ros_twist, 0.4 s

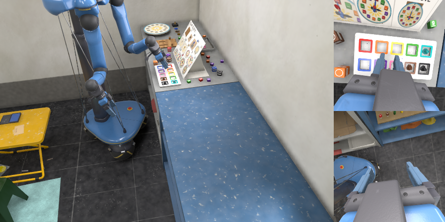R 259 -464 773, 40 16 -90, 38 -93 0, 94. L 489 10 848, 42 15 -90, 32 -95 -1, 27. Base. Camera 972 -1713 1884, -21 74 -63, 97 24 -4

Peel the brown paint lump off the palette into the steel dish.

right_twist: {linear: {x: 0.000, y: 0.000, z: 0.000}, angular: {x: 0.00, y: 0.00, z: 0.00}}
right_gripper: {position: 0.094}
left_twist: {linear: {x: 0.016, y: -0.192, z: -0.031}, angular: {x: 0.00, y: 0.01, z: 0.17}}
left_gripper: {position: 0.027}
cmd_vel: {linear: {x: 0.000, y: 0.000}, angular: {z: 0.000}}
